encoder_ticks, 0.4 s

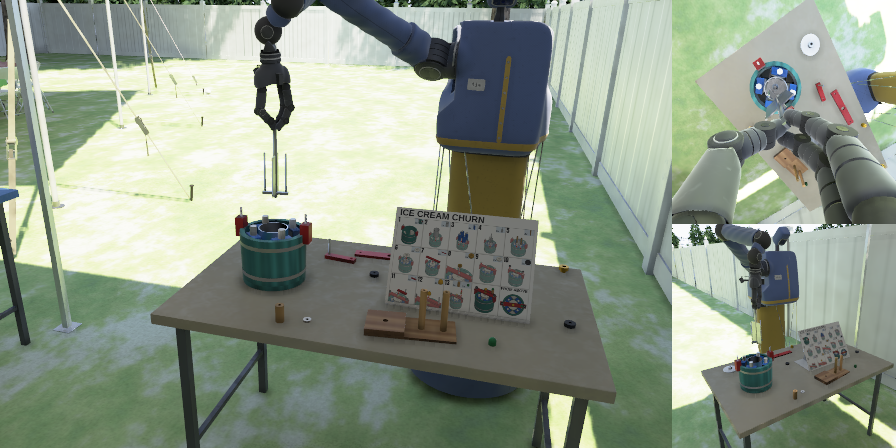R joints 131 40 -145 74 -80 38 -37, 834 -553 516, -10 1 -99, -84 54 9, 0, tips 0 -8 175, 15 8 178, -15 1 175. Torso joints 781. Base. Camera 2351 190 822, -88 -32 -35, -34 94 1
3535,2499,404,2891,1135,2484,1632,0,0,-8,175,15,8,178,-15,1,175,781,0,0,2048

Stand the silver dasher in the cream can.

3520,2514,403,2897,1146,2466,1633,0,0,13,163,15,-15,166,-15,-11,168,781,0,0,2048
